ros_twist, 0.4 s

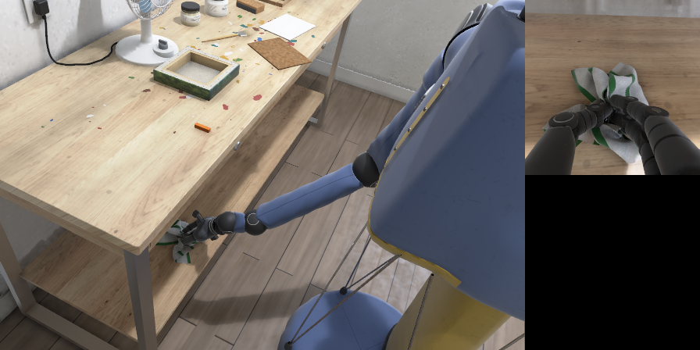R 755 -81 271, 66 -6 -74, -9 -100 0, 0, tips 0 -12 176, 15 5 178, -15 6 179. Camera 191 822 1603, 23 -70 -68, -90 -42 12

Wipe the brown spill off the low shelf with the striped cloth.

twist: {linear: {x: -0.017, y: 0.034, z: 0.000}, angular: {x: 0.00, y: 0.00, z: 0.00}}
gripper: {position: 0.000}
thumb: {thumb_x: 0.000, thumb_y: 0.014, thumb_z: -0.010}
index: {index_x: 0.000, index_y: -0.012, index_z: -0.007}
middle: {middle_x: 0.000, middle_y: -0.015, middle_z: -0.007}
